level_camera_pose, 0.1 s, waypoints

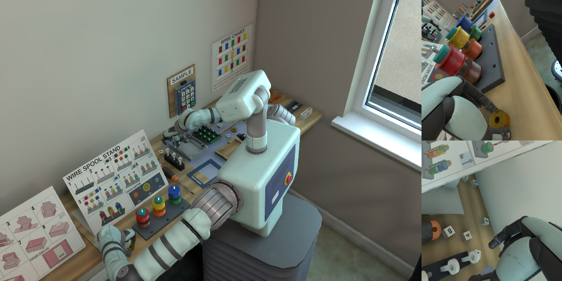R -175 1326 1446, 3 99 14, -97 0 24, 30, tips 13 11 105, 13 68 105, 5 37 62. L -306 1427 971, 0 100 1, -36 1 -93, 14, tips 13 -20 104, 13 -55 105, 6 -38 53. Base. Camera 1441, 0 67 74, 100 0 0
R456831612503599514403500524030t500500500i500500500m500500500 L424857493500600501464501407014t500500500i500500500m500500500 B500500500

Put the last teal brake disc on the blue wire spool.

R458834630504597526401500517030i500501500 L424857493500600501464501407000t501490498i502510497m500500501 B501501500
